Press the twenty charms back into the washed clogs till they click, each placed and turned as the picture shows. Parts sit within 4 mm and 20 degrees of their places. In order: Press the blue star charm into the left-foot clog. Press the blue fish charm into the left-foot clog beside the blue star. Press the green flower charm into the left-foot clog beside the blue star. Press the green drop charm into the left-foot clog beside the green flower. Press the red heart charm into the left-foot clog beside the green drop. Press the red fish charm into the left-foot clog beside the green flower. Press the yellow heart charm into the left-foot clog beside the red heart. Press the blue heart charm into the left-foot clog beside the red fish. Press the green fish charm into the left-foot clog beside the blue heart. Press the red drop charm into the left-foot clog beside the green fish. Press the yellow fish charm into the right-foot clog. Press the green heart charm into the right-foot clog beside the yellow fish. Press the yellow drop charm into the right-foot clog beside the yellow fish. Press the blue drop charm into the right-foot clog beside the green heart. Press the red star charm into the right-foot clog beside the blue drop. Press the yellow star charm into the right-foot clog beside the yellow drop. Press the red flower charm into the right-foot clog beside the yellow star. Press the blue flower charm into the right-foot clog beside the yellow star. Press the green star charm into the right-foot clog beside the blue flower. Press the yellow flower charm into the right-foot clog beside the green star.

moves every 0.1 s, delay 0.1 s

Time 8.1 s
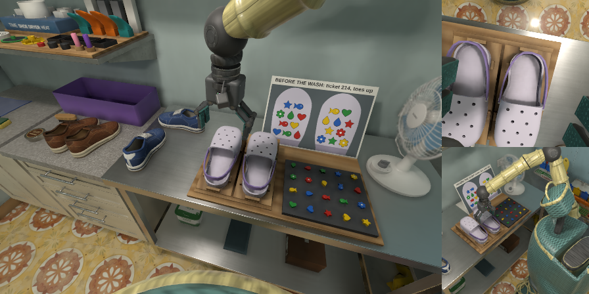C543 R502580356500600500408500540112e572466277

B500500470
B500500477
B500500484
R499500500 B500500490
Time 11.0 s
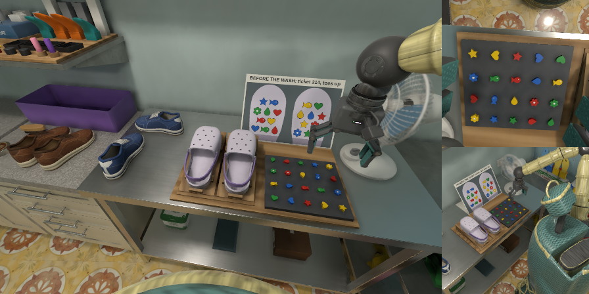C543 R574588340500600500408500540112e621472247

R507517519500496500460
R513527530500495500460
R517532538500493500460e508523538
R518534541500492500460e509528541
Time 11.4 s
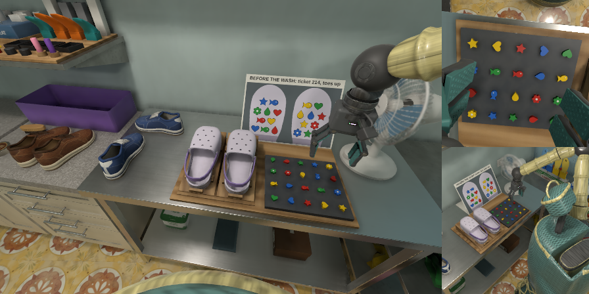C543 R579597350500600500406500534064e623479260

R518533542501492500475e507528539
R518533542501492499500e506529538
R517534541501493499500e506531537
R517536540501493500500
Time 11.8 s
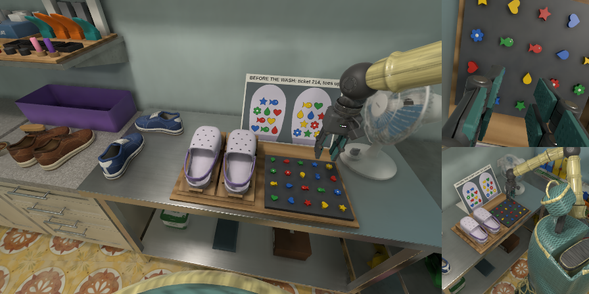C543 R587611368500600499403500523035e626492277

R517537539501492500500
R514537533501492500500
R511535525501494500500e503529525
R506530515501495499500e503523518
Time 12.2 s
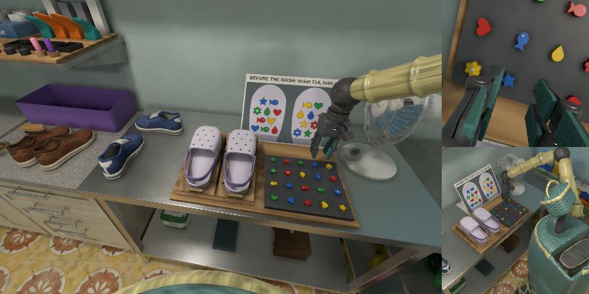C543 R593626382499600499401500513035e627503288

R503523508501496499500
R501512503
hold
R499499500501500500500
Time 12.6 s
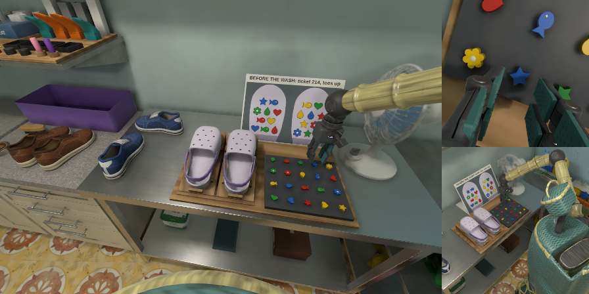C543 R595636386500600499400500507035e628511294

hold
R500500500
R501505500
R501511501
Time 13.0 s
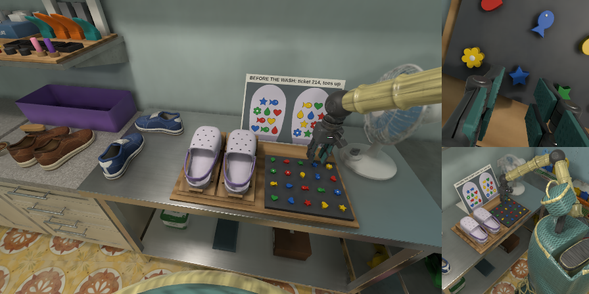C543 R595636387500600500400500507035e628511294

R500513501
R500510500
hold
R499501500
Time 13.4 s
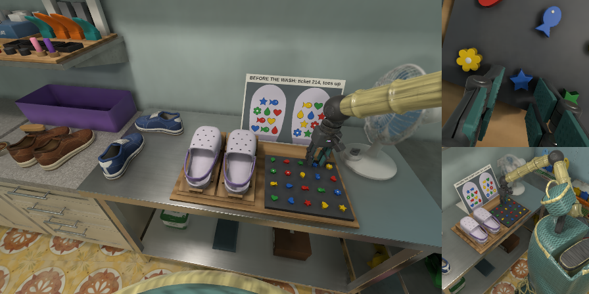C543 R595641387500600500400500507035e628513295

R499500500
hold
R500499500500500500483
hold
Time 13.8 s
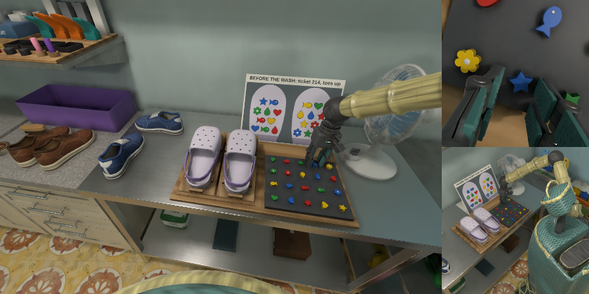C543 R595641387500600500400500507035e628513295

hold
hold
R500498500500500500494
R500488500
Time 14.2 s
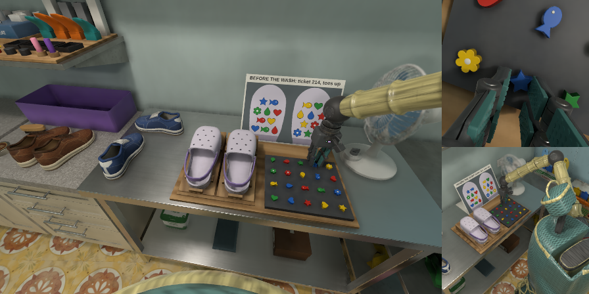C543 R595641387500600500400500507022e628513295

R498475500500499500500e502490490
R491463501e499486489
R482458504500498500500
R466459508500497500500
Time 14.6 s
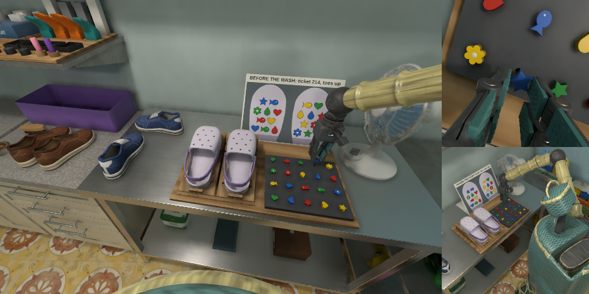C543 R594631387500600500400500506022e628509292

R453464511499497500500e475483508
R445471512499497500500e471488513
R443477512500497500500e468491516
R441483512500497500500e466493518
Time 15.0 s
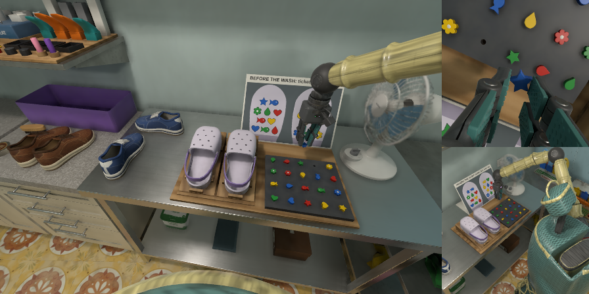C543 R576615391500600500400500502022e618501294

R439486513500497501500e465496520
R438489514500497501500e463498520
R438491514500497500500e462501520
R438492513501497500500e461503520
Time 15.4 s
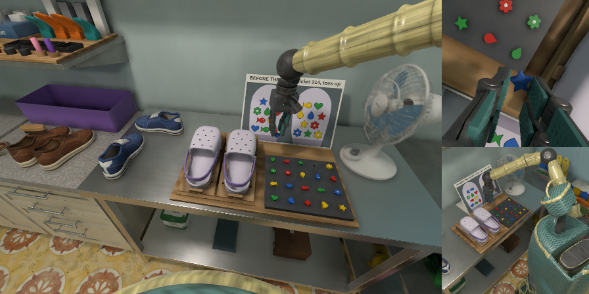C543 R546608398500600499400500497022e597499305

R438494513501497501500e460504520
R438495513500497501500e459506520
R439497513500497500500e458509519
R438499514501497500500e457511518
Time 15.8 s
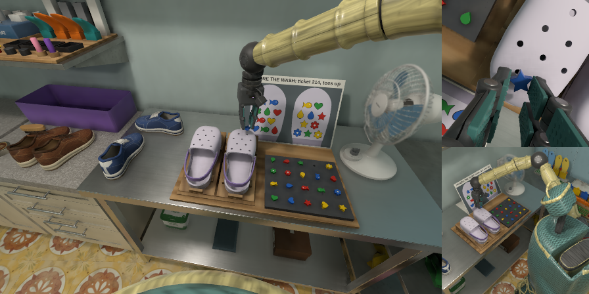C543 R522606403500600499400500493022e583501312

R439500513501497501500e456512517
R444501512e459513515
R451502510500498500500e463514513
R461501508500498500500e471512510
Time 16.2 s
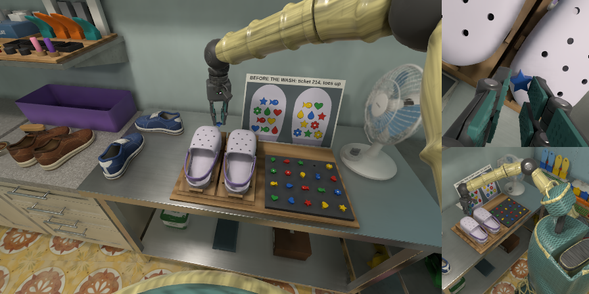C543 R493605410500600500401500489022e560508321

R472501506e479509506
R487500503
hold
R501499500
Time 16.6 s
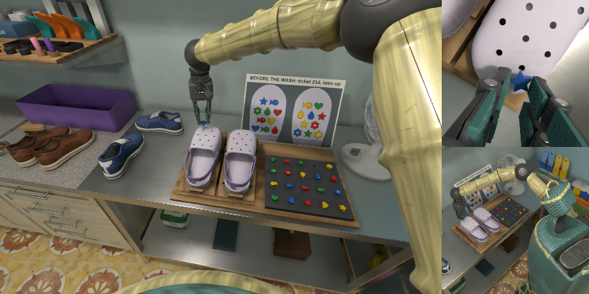C543 R483606412500600500401500487022e554511323

hold
R500501499
R500504497500499500500
R501506494
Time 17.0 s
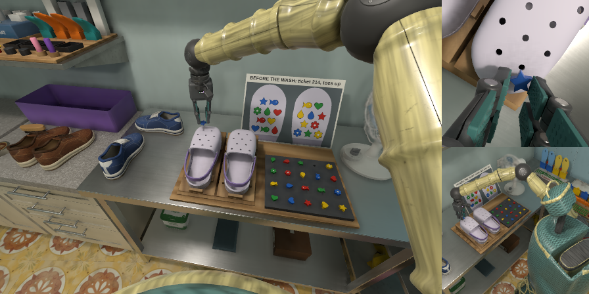C543 R483606412500600500401500487022e555511323

R501509495
R501510498
R500510500
R500507500
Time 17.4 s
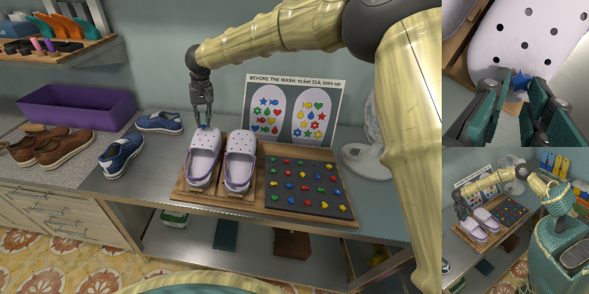C543 R484610410500600500401500486022e555511324

R500503500
hold
R500500500
R499500500
R499500500501500500513
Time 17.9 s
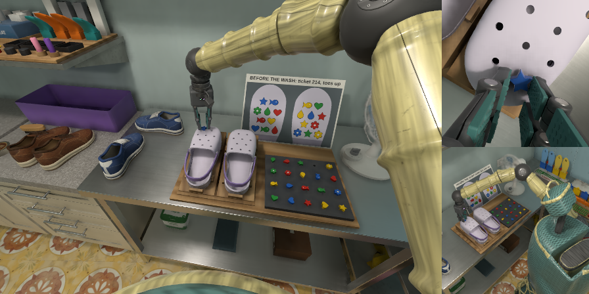C543 R484612410500600500401500486022e555512324

hold
R500500500500500500500
R500500500
hold
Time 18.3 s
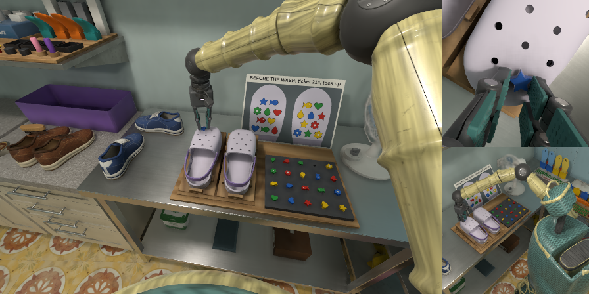C543 R483612410500600500401500486023e554511324

hold
R500499500501500500500
R499496502506500501500
R498493504510500502500
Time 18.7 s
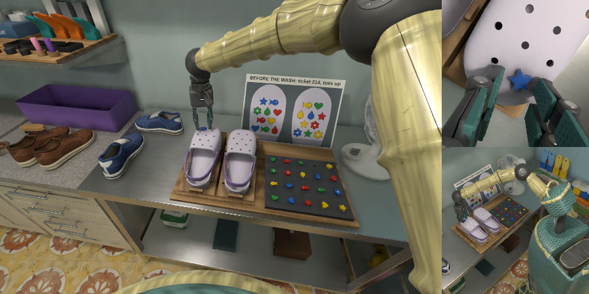C543 R483612410500600501401500486035e554511324

R498493503508500501500
hold
hold
hold
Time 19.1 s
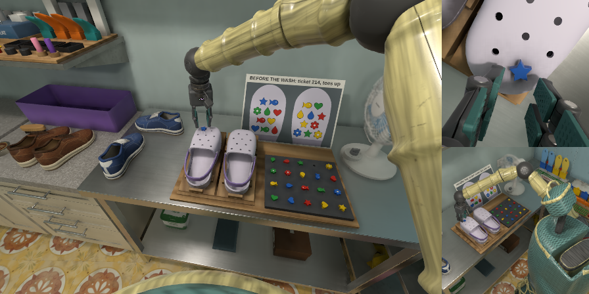C543 R483610412498599511401500486035e555506321

hold
hold
R501500499
R501500500
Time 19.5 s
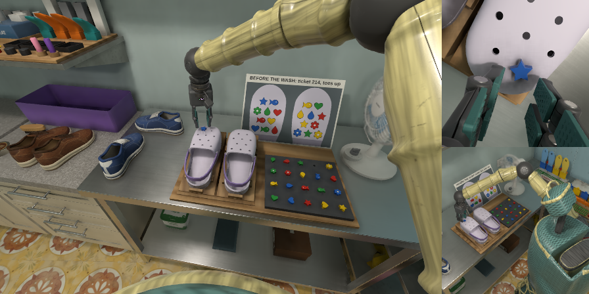C543 R483610412498599511401500486035e555507321

R501499500
hold
hold
hold
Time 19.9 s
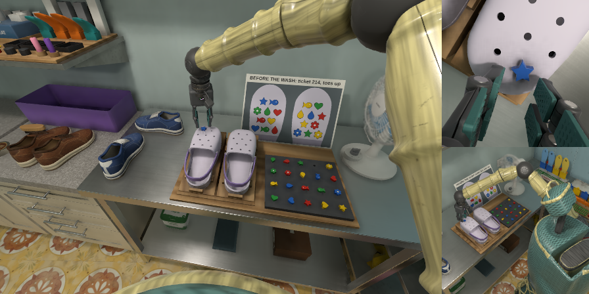C543 R483610412499599511401500486035e555506321

R500500500500500500465
hold
hold
hold
hold
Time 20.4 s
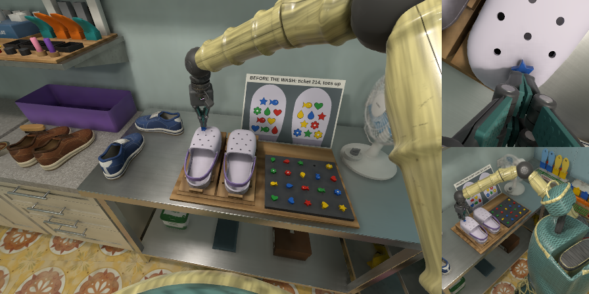C543 R483610412498599511401500486000e555506321

hold
R500503500
R500509500e502505503
R499513500e502507504
R500515500
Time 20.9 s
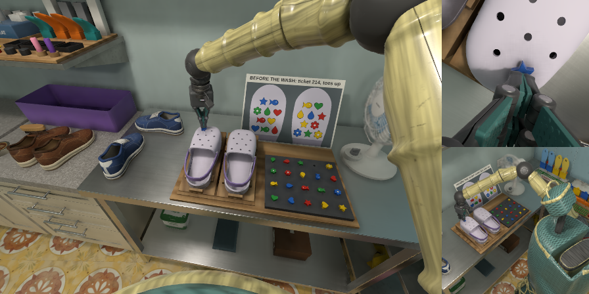C543 R483611412499599511401500486000e555508322

R499510500
R500496501
R500489500
R500489499
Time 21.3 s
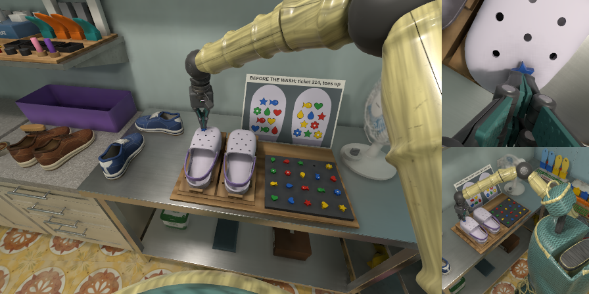C543 R483611412499599510401500486000e555508321

hold
hold
hold
hold
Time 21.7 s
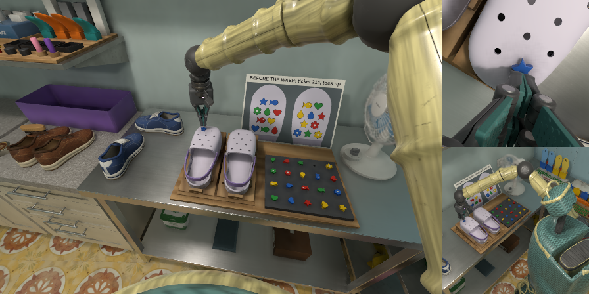C543 R483608412499599511401500486000e555506320

R519497492494495499535
R540495484489489498500e537504500
R554495480492485499500e550498493
R559496477497484499500e556491485
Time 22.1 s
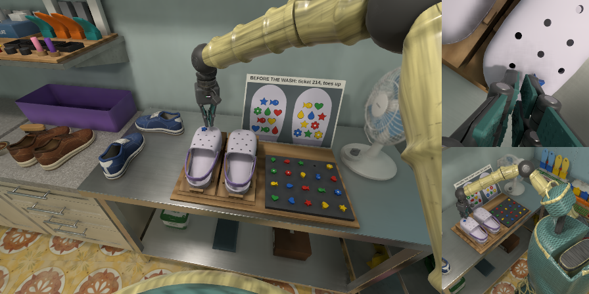C543 R491607408500600503402500479017e563507320

R559496475499483499500e557490481
R558498476499483500500e556492479
R559502477499483500500e554496478
R560503477499483500500e554499476
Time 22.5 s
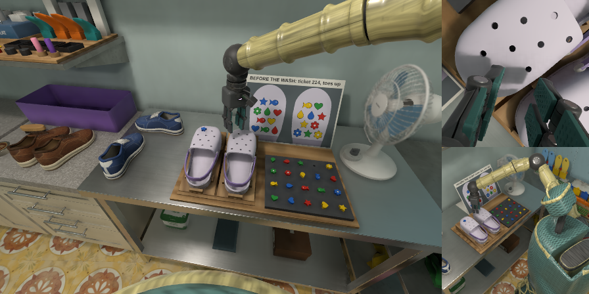C543 R516606398500600501411500455035e587503313

R560504476500484499500e553501475
R559506476500484499500e552504474
R558509477499483500500e550507473
R557511478499483500500e548510473
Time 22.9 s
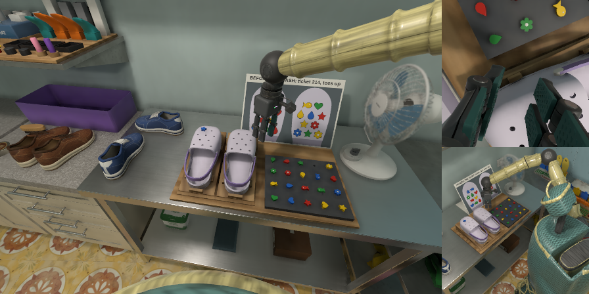C543 R545609387500600501427500432035e616504298

R557514478499483499500e547512472
R555517478500484499500e543514473
R553522479500484500500e541517473
R550526480499484500500e538519476
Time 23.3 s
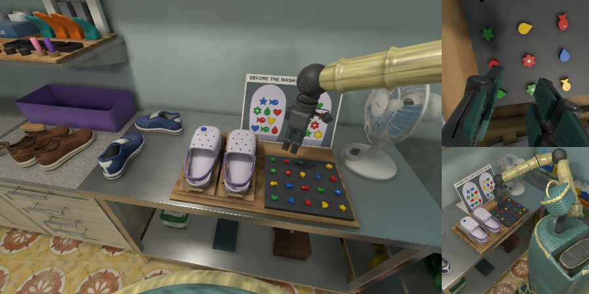C543 R567614378500600501444500417035e631508289

R543531482499485499500e531521482
R534533486500486499500e524521487
R520530492500490499500e515518495
R510523496500493500500
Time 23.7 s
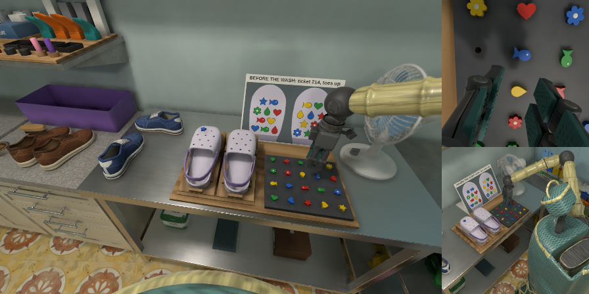C543 R586627370500600500464500407035e645517280

R503513498500496500500
hold
hold
hold
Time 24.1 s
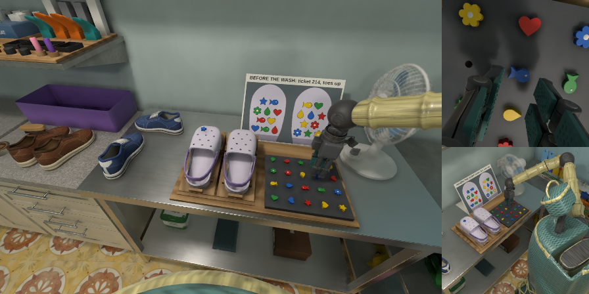C543 R589634369499600500471500404035e647521280

R499500501
hold
R499505500
R499514499
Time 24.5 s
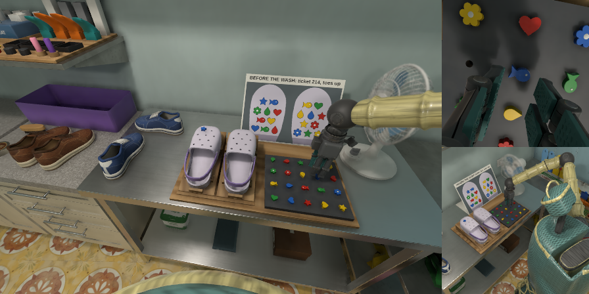C543 R588634369500600500471500404035e647521281

R500517500500501499500
R500514501
R500508500500500500500
hold
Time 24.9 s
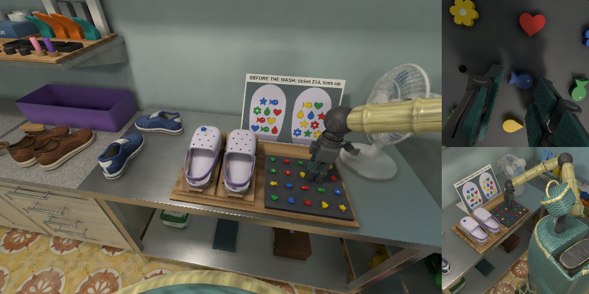C543 R588641369500600500470500405035e646523283

hold
hold
hold
hold
hold
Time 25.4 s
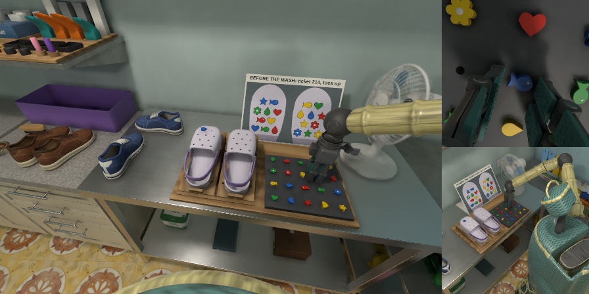C543 R588641369500600500470500405035e646523283

R499500500
hold
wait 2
R499500500500500500485
hold
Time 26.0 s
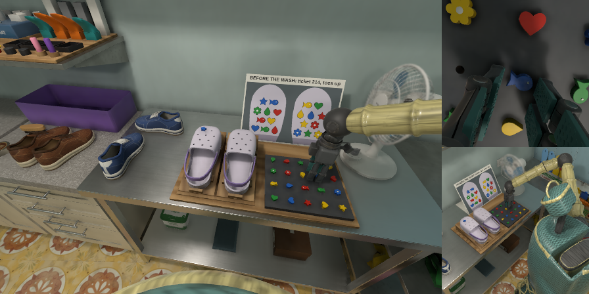C543 R588641369500600500470500405034e646523283

hold
hold
R500493500
R500481500500500500493e502494493
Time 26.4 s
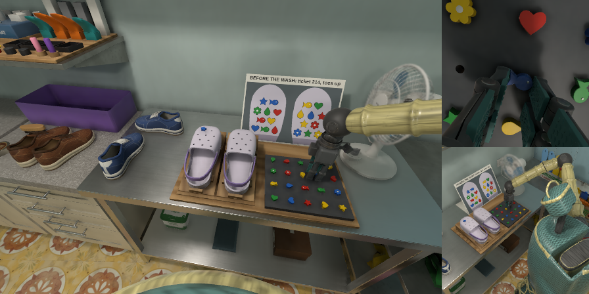C543 R588641369500600500470500405024e646523283

R497469501500496500504e502490490
R491461502500488500500e499488492
R480459506500481500500e493487499
R466461510499477500500e485489510
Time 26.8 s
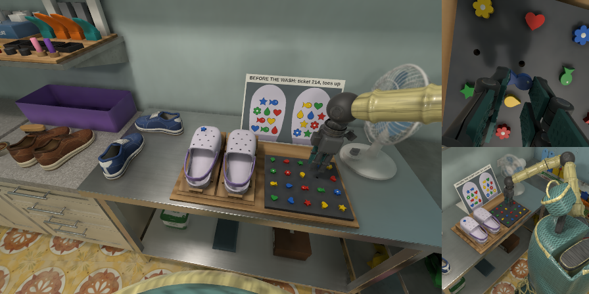C543 R585627370500600501482501402024e646519280

R456467513499476500500e479491518
R452473515500475500500e477494523
R450478515500475500500e475496526
R448482516500476500500e472499528
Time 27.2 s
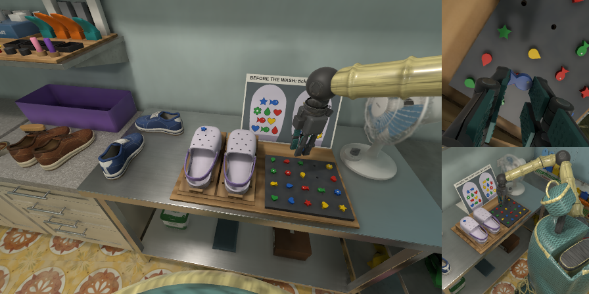C543 R564612376500600499524499403024e635515290

R446486516500476500500e470501529
R445489517500475500500e469504530
R444491517501475501500e467505530
R444493516501476501500e466507530
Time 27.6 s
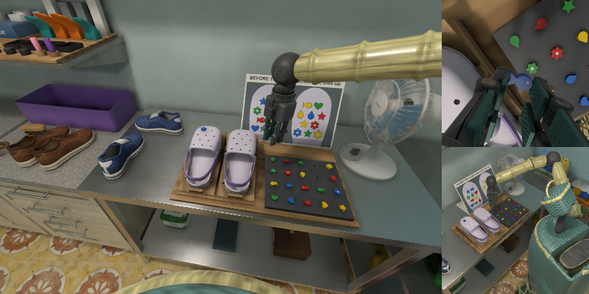C543 R543607383501600499554499416024e625515300

R444495516500476501500e464509530
R445496517500475500500e462510529
R445498517501475500500e461512528
R445499516501476501500e460512526
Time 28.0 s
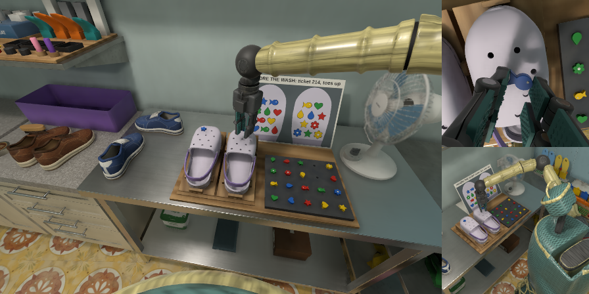C543 R516604391501600499584499446024e604520316

R447500515501477501500e460513524
R451501514501479500500e462514521
R460502512500482500500
R471502509500487500500
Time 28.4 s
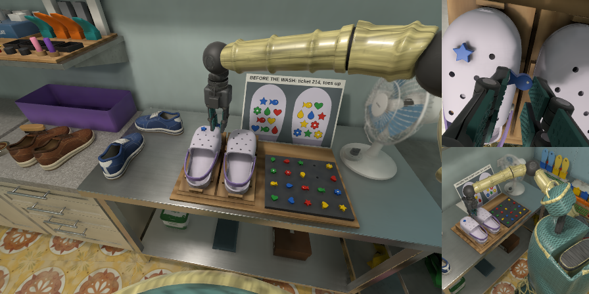C543 R497605397501600499596499472024e591524324

R482500505501492501500
R492500501
R499500500
hold
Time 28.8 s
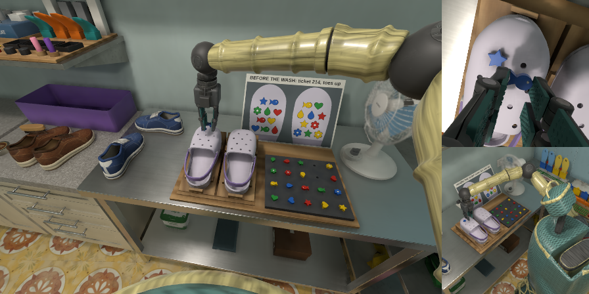C543 R490605399500600500598500482024e583527327

hold
hold
R501504502
R502508505
R502511505
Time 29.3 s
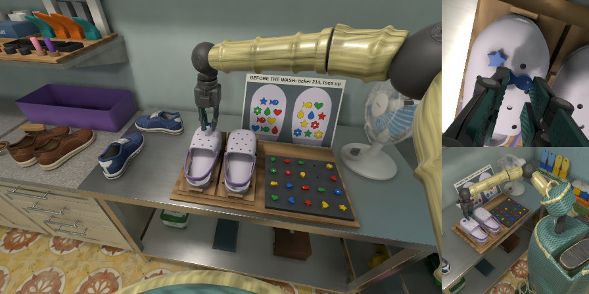C543 R490606400500600500598500482024e584527327

R501511502
R501509500e502507503
R500507499
R500504500
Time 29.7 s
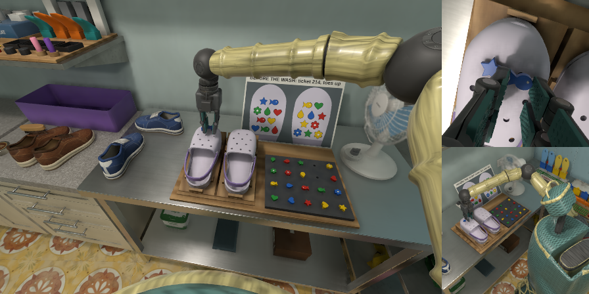C543 R491611401500600500598500482024e584531329

R499501500
hold
hold
R500500500500500500511
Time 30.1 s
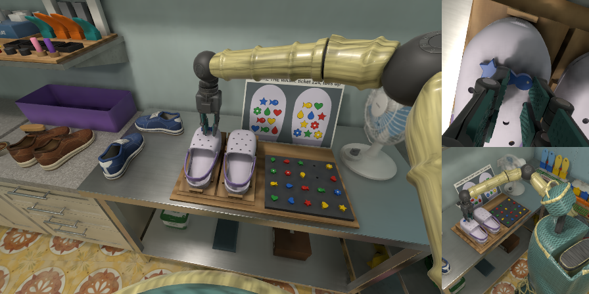C543 R491611401500600500598500482024e584531329

hold
hold
hold
R500499499499500500500
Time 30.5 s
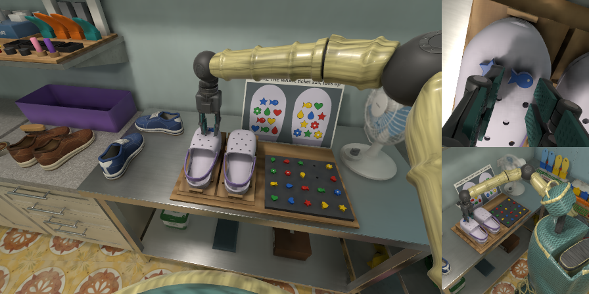C543 R491611401500600500598500482035e584531329

R499497497494500501500
R499494495489500502500
hold
R500498499497500501500
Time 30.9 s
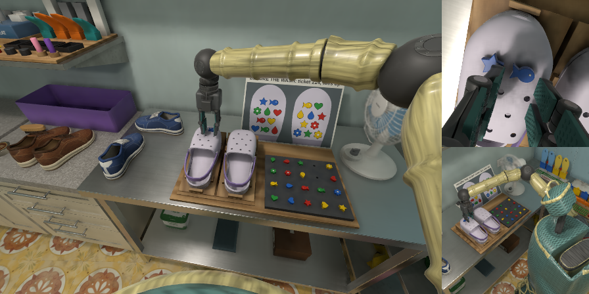C543 R491610400498599490598500482035e583533330

hold
hold
hold
hold
R500500500
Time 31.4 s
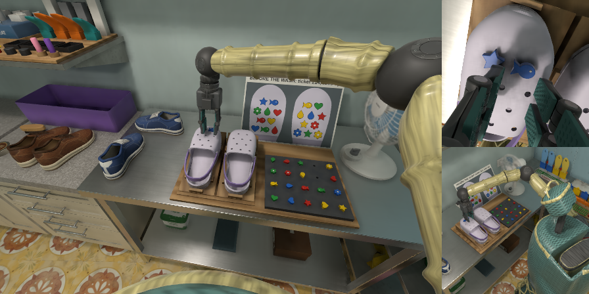C543 R491610399498599489598500482035e583533330

R500501500
hold
hold
hold
R500499500500500499465
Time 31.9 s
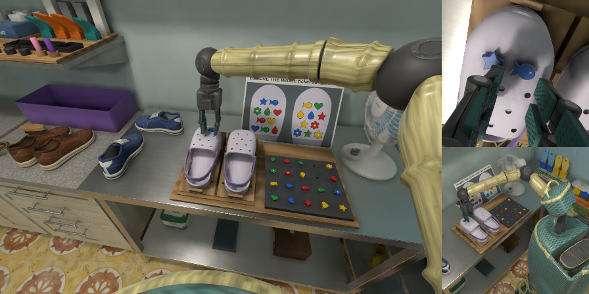C543 R491610399498599489598500482035e583534330

hold
hold
hold
R500501500
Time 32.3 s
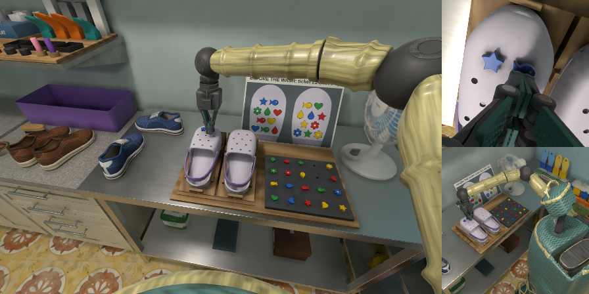C543 R491610399499599489598499482000e582533330

R500506500
R500511500
R500514500
R500515500
